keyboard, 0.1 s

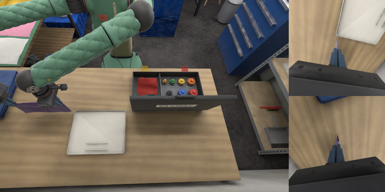R -643 671 256, 0 100 -3, -2 3 100, 2. L -411 672 262, 0 100 -3, 3 -3 -100, 2. Base. Camera 825, 4 91 42, 100 -4 0

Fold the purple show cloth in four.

R> d11 f1 w12 x2 L> d12 w12 x2
